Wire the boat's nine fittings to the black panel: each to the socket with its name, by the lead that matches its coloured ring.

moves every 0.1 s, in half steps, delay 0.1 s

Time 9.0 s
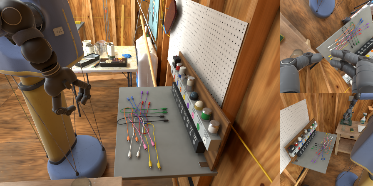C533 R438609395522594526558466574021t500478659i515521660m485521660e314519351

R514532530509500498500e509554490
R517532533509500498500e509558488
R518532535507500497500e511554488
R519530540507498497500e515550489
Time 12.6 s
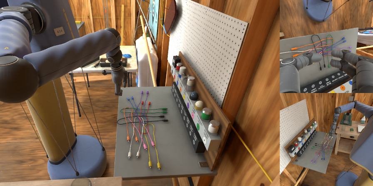C533 R475641479507594533514466593021t500478659i515521660m485521660e417555358

R504500511490492500500e533464516
R502500509490492498500e527460517
R503496507488494497500e529460517
R501498506488494497500e528464519
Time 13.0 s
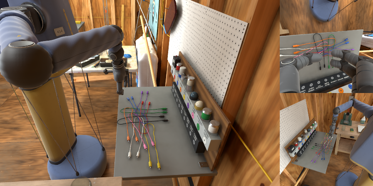C533 R476642480506596526508474596021t500478659i515521660m485521660e425547363

R501500504488494497500e526466520
R503498503490494498500e522466520
R504498501490496498500e520468519
R502496499490496498500e518468519
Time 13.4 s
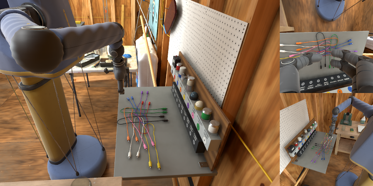C533 R477642481507598518503481598021t500478659i515521660m485521660e432538368

R500498498490496500500
R503496497490496498500e515472516
R503498497490496498500
R503496497492496498500e511474515
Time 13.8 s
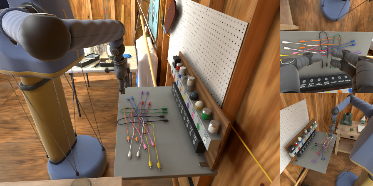C533 R478642479508599511500489599021t500478659i515521660m485521660e437532372

R502496499492498498500
R501496496492498498500e508478510
R501496496494498499500e504480509
R501496496494498499500e504482509
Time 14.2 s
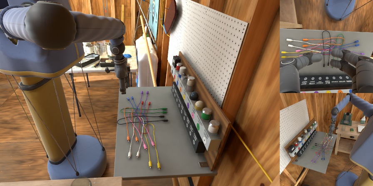C533 R479642478509599506498494600021t500478659i515521660m485521660e441526376

R500498498494498499500e504488507
R500496498e501488506
R500496498496500499500e500492502
Re500494502
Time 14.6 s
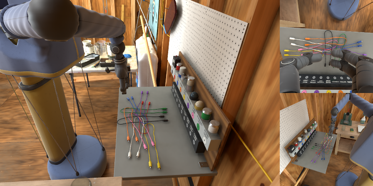C533 R479642476510600502496498600021t500478659i515521660m485521660e442522378

R500498502498498500500
R500496502498498500500
hold
hold
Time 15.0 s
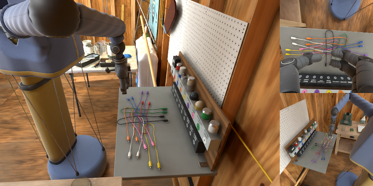C533 R480641476510600501495500600021t500478659i515521660m485521660e443520379

hold
R515486508500500492500
R534474514500500484500
R550460522502500476500
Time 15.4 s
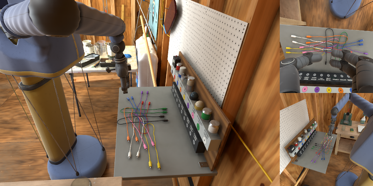C533 R482640476514599501495500600021t500478659i515521660m485521660e443520379

R565450528501502467500
R575444530501502461500e503484507
R579442531501500459500e503486507
R579442529503500460500e501490506
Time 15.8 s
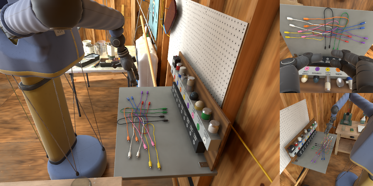C533 R498629482538593501496500600021t500478659i515521660m485521660e445516382

R578444528503500460500e503498505
R576444528501500461500e509506506
R572448527500500463500e509512504
R556460523501500469500e506516499
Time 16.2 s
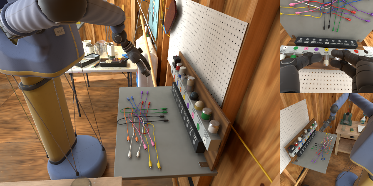C533 R516617487562579502496500600021t500478659i515521660m485521660e447513385

R537472517501500478500e503516497
R516484510
hold
R497496503500500498500
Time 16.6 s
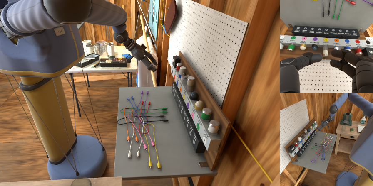C533 R523612490571570503496500600021t500478659i515521660m485521660e449513387

hold
R499502504
R504520509499500504500
R507542514500502510500
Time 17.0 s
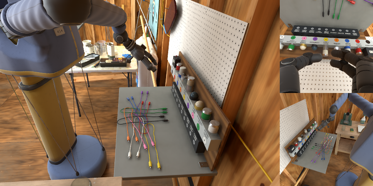C533 R524613490571570503496500600021t500478659i515521660m485521660e449514387

R514570520498502518500e532536522
R518594527496500524500e544550533
R522610530496502526500e550558541
R519618531496502528500e553566547
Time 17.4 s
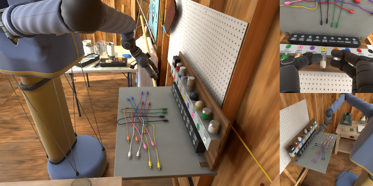C533 R527630494560580501497501600021t500478659i515521660m485521660e457521393

R519618531495500530500e550572549
R519618531497500530500e547570552
R523618532497502528500e546568558
R525616535496502528500
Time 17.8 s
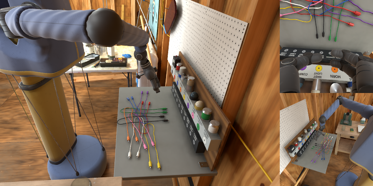C533 R532658500541591498498504600021t500478659i515521660m485521660e469535405

R534612537495500530500
R544610541495500530500
R551598545496500528500e545570599
R555580544496500526500e541556606
